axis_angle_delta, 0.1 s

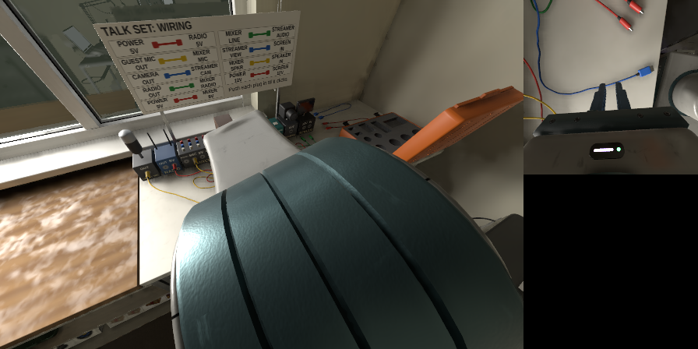R 343 6 81, 8 -32 -95, -97 -25 0, 17. Base. Camera -2 125 547, 62 -21 -75, -32 -95 0

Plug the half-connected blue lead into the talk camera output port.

position: -1.6 -1.2 -0.1; rotation: -0.16 -0.02 -0.99 15.4
base: 0.0 0.0 0.0
